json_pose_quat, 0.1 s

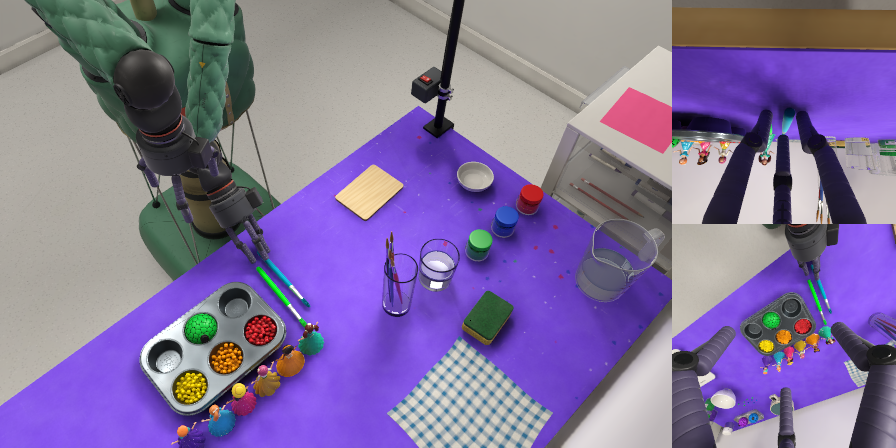R 552 -261 1090, 0 0 -100, 0 100 0, 102. L 546 -151 772, 68 -2 -73, -33 88 -34, 31. Camera 1175 -476 1860, -43 38 -82, 68 73 -2
{"right": {"position": [0.552, -0.261, 1.090], "rotation": [0.001, 0.000, -1.000, -0.001], "gripper": 0.102}, "left": {"position": [0.546, -0.151, 0.772], "rotation": [0.352, -0.225, 0.903, -0.101], "gripper": 0.031}}

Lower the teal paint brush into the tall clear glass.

{"right": {"rotation": [0.000, 0.000, -1.000, 0.000]}, "left": {"position": [0.546, -0.151, 0.768], "rotation": [0.352, -0.226, 0.903, -0.100], "gripper": 0.000}}
